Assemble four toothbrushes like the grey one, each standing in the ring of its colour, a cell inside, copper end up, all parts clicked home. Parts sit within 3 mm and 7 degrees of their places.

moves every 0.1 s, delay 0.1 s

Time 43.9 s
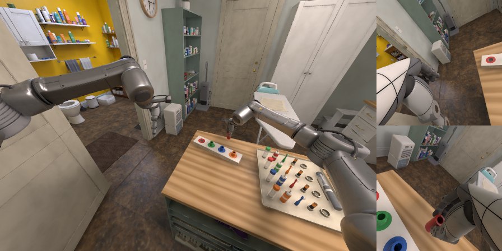C535 R566633418501600501518499598018t516533634i526567635m506567635r489546560e612575320 L466583372500600500508500400104t509510633i525388635m506387635r489387631e388536310

R448505512500494500500t499513496
R448506512501494500500t499513496
R448507513501493500500t499513496
R450508512501493500500t499512496
R455512510501494501500t499512496
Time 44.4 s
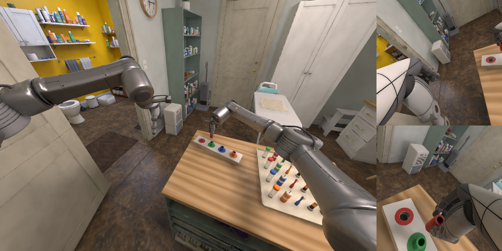C535 R541637424501600500508500600018t516533634i526567635m506567635r489546560e595577328 L466583372500600500508500400104t509510633i525388635m506387635r489387631e388536310

R463517508501495501500t499512496
R477519504501495500500t498513497
R490517501501496500500t498513497
R498510500t498512497
Rt498513496m501493498
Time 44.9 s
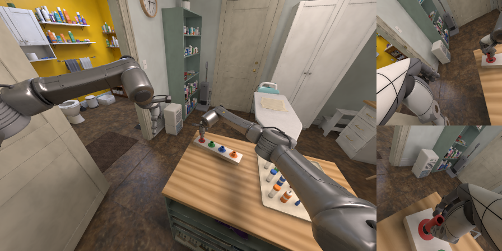C535 R527646428500600501499499600018t516533634i526567635m506567635r489546560e579582332 L466583372500600500508500400104t509510633i525388635m506387635r489387631e389536310

R501499498t498513496
Rt498513496
Rt498513496i498493498
R501500498t498513496
R502501497t498513496
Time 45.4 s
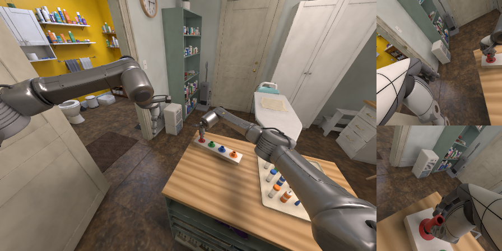C535 R527647428500600501499499600018t516533634i526567635m507567636r489546560e579582332 L466583372500600500508500400104t509510633i525388635m506387635r489387631e388536310

R502503497t498513496
R501504498t498513496m499494497
R500505499t498513496
R500505499t498513496i499493498
R500503498t498513496
